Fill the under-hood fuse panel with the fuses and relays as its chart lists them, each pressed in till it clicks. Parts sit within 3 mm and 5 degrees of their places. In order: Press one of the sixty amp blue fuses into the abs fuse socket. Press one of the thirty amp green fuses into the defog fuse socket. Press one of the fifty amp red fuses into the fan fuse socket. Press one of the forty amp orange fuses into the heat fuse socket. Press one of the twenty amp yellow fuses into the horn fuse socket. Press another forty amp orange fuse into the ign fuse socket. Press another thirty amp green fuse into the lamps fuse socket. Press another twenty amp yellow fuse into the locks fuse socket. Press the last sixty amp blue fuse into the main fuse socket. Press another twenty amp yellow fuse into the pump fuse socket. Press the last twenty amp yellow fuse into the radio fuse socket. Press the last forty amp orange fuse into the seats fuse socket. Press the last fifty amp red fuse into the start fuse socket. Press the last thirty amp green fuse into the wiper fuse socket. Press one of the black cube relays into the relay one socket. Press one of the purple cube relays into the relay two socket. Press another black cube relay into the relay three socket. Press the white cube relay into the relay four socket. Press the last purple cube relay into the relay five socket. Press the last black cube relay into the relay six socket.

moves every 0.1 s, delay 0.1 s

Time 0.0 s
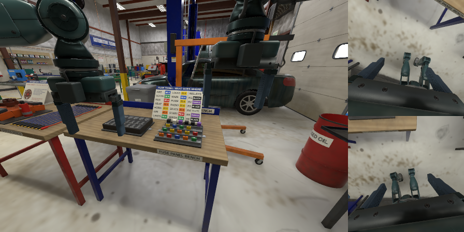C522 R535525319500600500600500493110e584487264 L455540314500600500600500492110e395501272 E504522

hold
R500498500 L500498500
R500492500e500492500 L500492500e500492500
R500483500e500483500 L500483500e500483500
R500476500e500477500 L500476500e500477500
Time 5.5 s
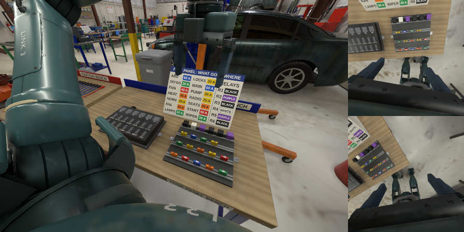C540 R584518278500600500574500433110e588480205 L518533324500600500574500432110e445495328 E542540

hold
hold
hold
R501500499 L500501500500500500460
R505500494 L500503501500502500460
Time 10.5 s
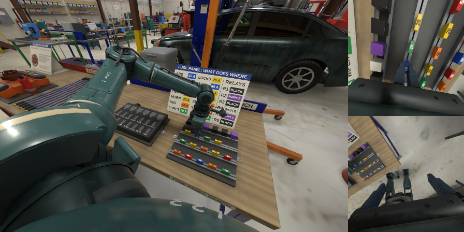C540 R599519261500600500573500432110e597486189 L530611347500600500460500408008e459531348 E543540

L487473503500486500500
L476475505500483500500e472489494
L466479507499481500500
L456486509499481500500
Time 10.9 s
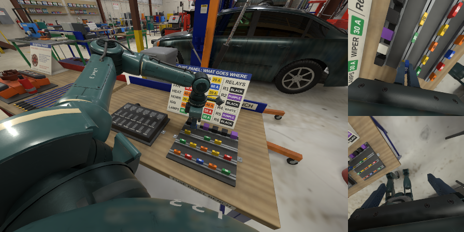C540 R599518261500600500573500432110e597486189 L520600349501600500482500402008e447527346 E543540

L450492510500481501500
L448497511500481501500
L447499511500481501500
L446500511500481501500
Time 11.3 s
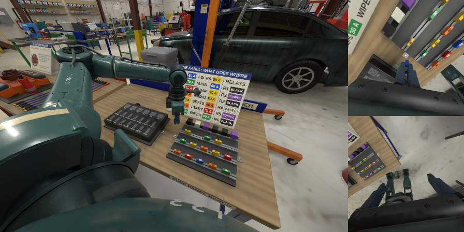C540 R599518261500600500573500432110e597486189 L499598354501600500510500401008e425534339 E543540

L447501511500481501500
L447500512500481501500
L447500512500481501500
L446500511500481501500
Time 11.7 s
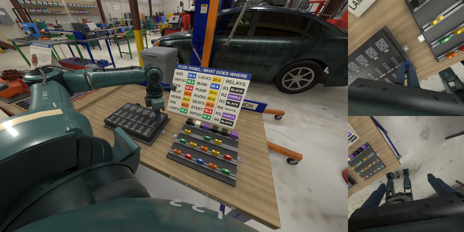C540 R599518261500600500573500432110e597486189 L477598359500600500537500407008e408545327 E543540

L446500511500481501500
L447500512500481501500
L447500512501481501500
L447500511501481501500
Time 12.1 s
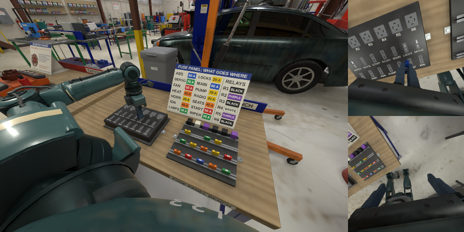C540 R599518261500600500573500432110e597486189 L454598363500600500562500421008e398555314 E543540

L449500511500481501500e489515477
L456503510500481501500e492510482
L465506508500482501500e493499487
L477509505500482501500
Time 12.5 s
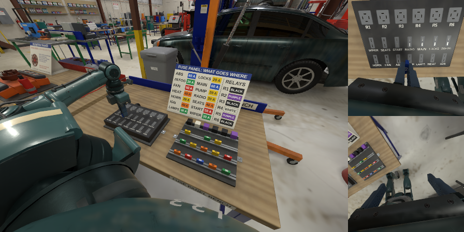C540 R599518261500600500573500432110e597486189 L436599367500600500581500441008e394558306 E543540

L487512503500483500500
L495513502501487500500
L498512500501493500500
L500509500500497500500
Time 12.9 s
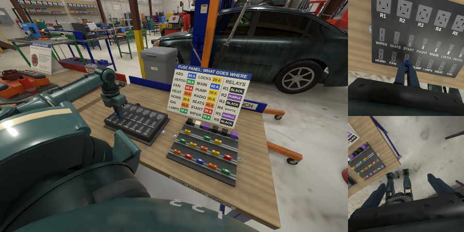C540 R599518261500600500573500432110e597486189 L432604368500600500590500457008e393558304 E543540

L500506500
hold
L500501500
hold
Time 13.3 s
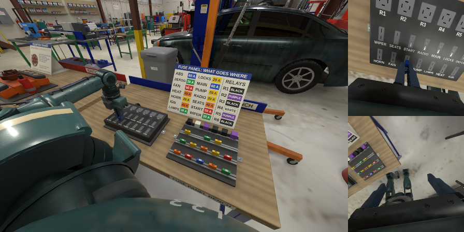C540 R599518261500600500573500432110e597486189 L432606368500600500591500458008e393558304 E543540

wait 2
L501502501
L502503503
hold
L501501501
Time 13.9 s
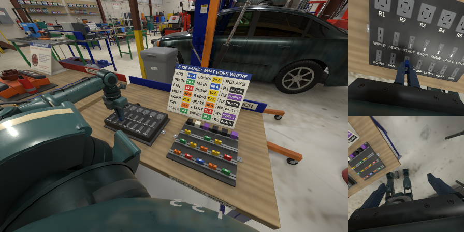C540 R599518261500600500573500432110e597486189 L433607369500600500591500458008e393558305 E543540

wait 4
L500501500
L500502500
L500504500
L500505500
